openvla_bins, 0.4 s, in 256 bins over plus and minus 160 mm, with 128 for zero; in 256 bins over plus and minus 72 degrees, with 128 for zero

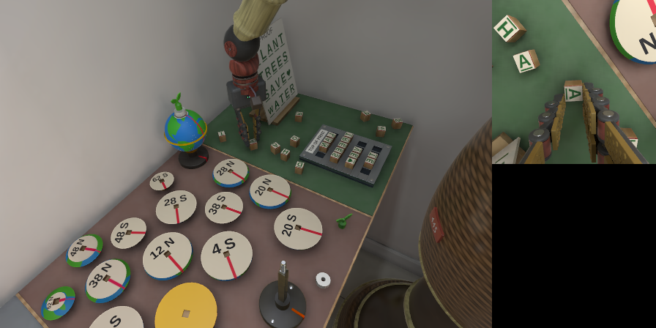R 15 -83 854, 9 69 72, -94 30 -18, 21. Base. Camera 602, -8 -69 -72

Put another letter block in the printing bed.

154 109 102 129 135 136 25 128 128 128
